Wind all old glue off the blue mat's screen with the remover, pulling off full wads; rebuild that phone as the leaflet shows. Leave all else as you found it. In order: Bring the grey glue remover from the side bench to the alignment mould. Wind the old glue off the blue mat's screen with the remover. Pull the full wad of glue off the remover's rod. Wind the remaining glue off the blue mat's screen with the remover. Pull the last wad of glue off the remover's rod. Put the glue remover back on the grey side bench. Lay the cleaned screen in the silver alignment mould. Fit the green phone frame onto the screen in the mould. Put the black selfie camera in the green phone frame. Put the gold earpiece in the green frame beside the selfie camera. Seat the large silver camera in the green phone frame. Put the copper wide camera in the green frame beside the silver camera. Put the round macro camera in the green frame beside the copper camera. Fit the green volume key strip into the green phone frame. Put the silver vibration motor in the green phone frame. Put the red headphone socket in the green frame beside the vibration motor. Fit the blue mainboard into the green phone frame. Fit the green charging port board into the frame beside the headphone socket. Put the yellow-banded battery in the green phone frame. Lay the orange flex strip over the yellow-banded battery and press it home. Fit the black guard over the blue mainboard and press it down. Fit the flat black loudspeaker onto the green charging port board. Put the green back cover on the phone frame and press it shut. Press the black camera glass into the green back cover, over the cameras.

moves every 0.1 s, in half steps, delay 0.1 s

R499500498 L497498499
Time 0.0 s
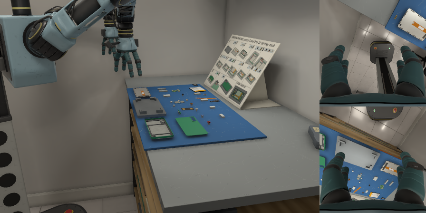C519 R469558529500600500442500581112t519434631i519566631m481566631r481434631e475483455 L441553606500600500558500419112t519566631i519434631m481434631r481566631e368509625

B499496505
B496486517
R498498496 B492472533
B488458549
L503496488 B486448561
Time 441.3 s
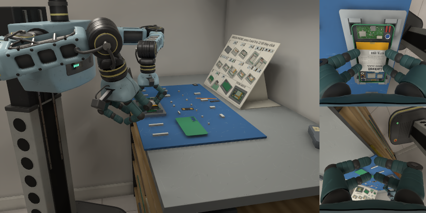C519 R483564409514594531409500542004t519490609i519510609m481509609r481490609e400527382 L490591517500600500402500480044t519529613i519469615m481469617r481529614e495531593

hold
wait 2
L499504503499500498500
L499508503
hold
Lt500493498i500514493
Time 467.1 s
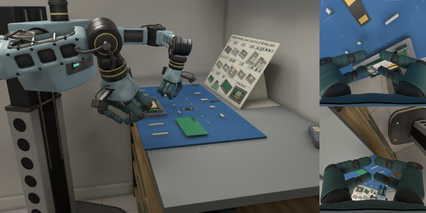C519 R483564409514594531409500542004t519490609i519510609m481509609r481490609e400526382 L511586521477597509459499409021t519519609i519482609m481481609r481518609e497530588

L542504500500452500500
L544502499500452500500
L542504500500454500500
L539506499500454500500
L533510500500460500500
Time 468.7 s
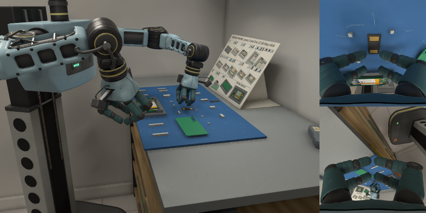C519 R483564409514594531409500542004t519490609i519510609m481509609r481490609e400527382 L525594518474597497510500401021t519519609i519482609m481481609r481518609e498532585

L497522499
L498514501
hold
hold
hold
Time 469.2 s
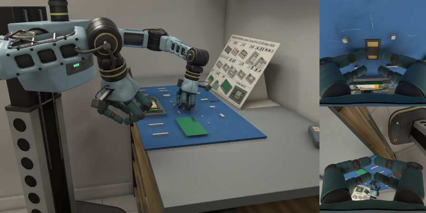C519 R483564409514594531409500542004t519490609i519510609m481509609r481490609e400527382 L525597518474597497510500401021t519519609i519482609m481481609r481518609e498534584

hold
Lt500495500i500505500m500505500r500495500
hold
Lt500495500i500505500m500505500r500495500
Lt500497500i500502500m500505500r500495500
Lt500500499i500500499m500505500r500495500
Lt500500499i500500499m500505500r500495500
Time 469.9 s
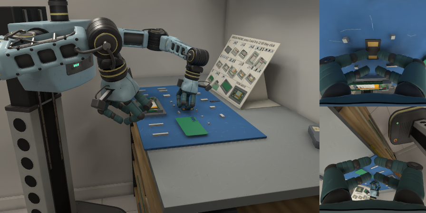C519 R483564409514594531409500542004t519490609i519510609m481509609r481490609e400527382 L525597518475597497510500401014t519515610i519485610m481487609r481512609e498534584

Lm500505500r500495500
Lm500505500r500495500
Lm500505500r500496500
Lt500499499i500502499m500501499r500499499
Lt500496498i500505498m500503497r500497497
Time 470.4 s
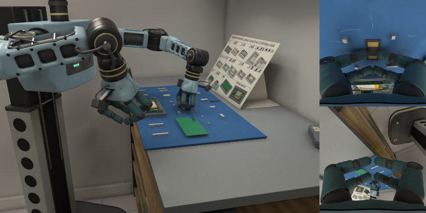C519 R483564409514594531409500542004t519490609i519510609m481509609r481490609e400527382 L525597518474597497510500401015t519515609i519485609m481493610r481506610e498534584

Lt500495497i500508496m500505495r500494495
hold
hold
L499494503
L499484503
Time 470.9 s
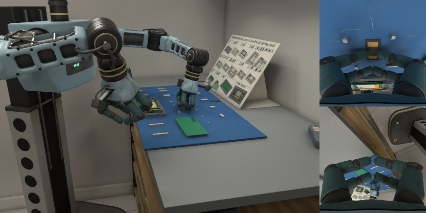C519 R483564409514594531409500542004t519490609i519510609m481509609r481490609e400527382 L525597518475597497510500401014t519515609i519485609m481494608r481505608e498534584

L497470504
L496456502
L496450502
L498452501
L498468501
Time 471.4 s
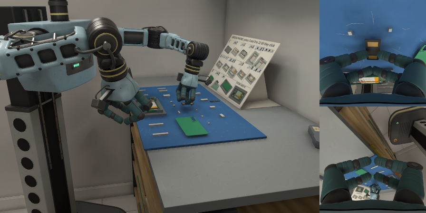C519 R483564409514594531409500542004t519490609i519510609m481509609r481490609e400527382 L525590518475597497510500401014t519515609i519485610m481494608r481505608e498532585

hold
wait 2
L499498503
hold
L489498505
L469498510500498500500
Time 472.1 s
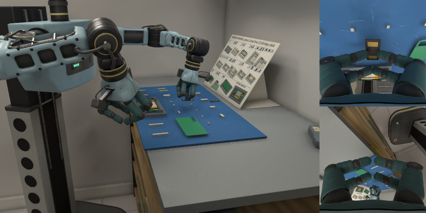C519 R483564409514594531409500542004t519490609i519510609m481509609r481490609e400527382 L525587518474597497510500401014t519515609i519485610m481494608r481505608e498530585

L444498518500496500500
L417498526500496500500
L396498533500494500500
L383498538501494502500e467494571
L377496538501494502500
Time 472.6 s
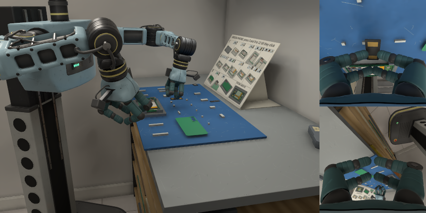C519 R483564409514594531409500542004t519490609i519510609m481509609r481490609e400527382 L511587522476597496513499401014t519515609i519485610m481494608r481505608e495530593

L373496540501494502500
L376498537499494503500
L382504536500494504500
L402512531t500495498i500508494
L431524522502496504500
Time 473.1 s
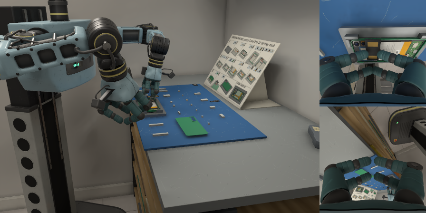C519 R483564409514594531409500542004t519490609i519510609m481509609r481490609e400527382 L487587529476597495518499402014t519515609i519485609m481494608r481505608e487530606

L459526513501498502500
L481520507
hold
hold
hold
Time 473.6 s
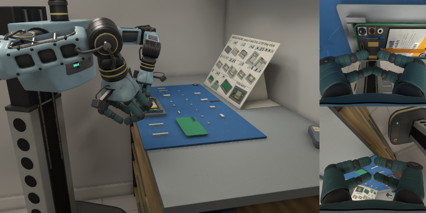C519 R483564409514594531409500542004t519490609i519510609m481509609r481490609e400527382 L480591532475597495519500402014t519515610i519485609m481494608r481505608e485531610

L499504503500498500500
L499508503500496500500
L499508503
hold
hold
hold
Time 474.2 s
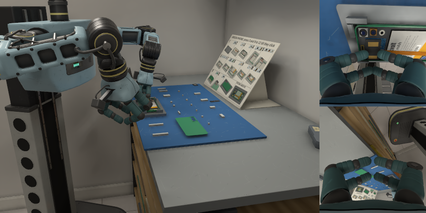C519 R483564409514594531409500542004t519490609i519510609m481509609r481490609e400527382 L480592532475597495520500402014t519515610i519485609m481494608r481505608e484532610

hold
Lt500497498i500504497m500502498r500498498
Lt500500501i500501500m500499500r500499500
Lt500502500i500498500m500498500r500502500
Lt500505500i500495500m500496500r500504500
Lm500496500r500505500
Lt500504500i500499500
Lt500503501
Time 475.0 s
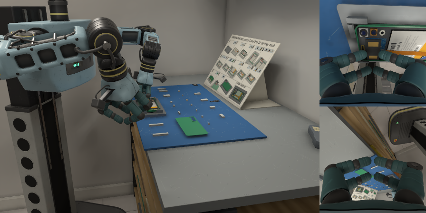C519 R483564410514594531409500542004t519490609i519510609m481509609r481490609e400527382 L480592532475597495520500402021t519518609i519481609m481490608r481509608e484532610

Lt500503501
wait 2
L498498501
L498494501
L498486501
L498480501
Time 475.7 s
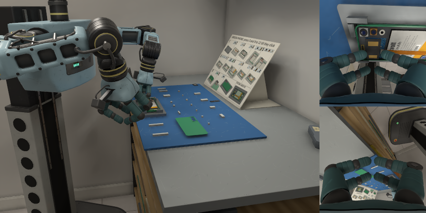C519 R483564409514594531409500542004t519490609i519510609m481509609r481490609e400527382 L480592532475597495520500402024t519522610i519482609m481488608r481511609e484532610

L499482503t500496499m500495500r500506500
L499488503
Lr500505500
hold
hold
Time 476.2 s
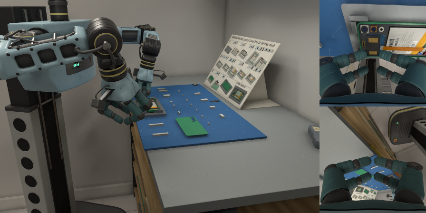C519 R483564409514594531409500542004t519490609i519510609m481509609r481490609e400527382 L480589532475597495520500402020t519518609i519482609m481483609r481517609e484531611

Lt500495499i500505500m500504500r500495500
Lt500495500r500495500
Lt500495500i500505500m500504500
Lt500495500i500505500m500504500r500495500
Lt500495500i500505500m500504500r500495500
Lt500495500i500505500m500504500r500495500
